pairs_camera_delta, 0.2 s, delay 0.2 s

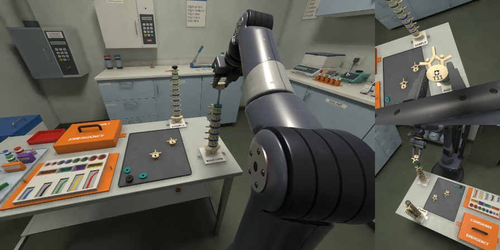R 128 -159 556, -14 32 94, 98 -11 18, 37. Base. Head -12 32. Camera 540, 0 -85 -53

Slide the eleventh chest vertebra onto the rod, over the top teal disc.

position x=+0 y=+53 z=+34 grip=-10
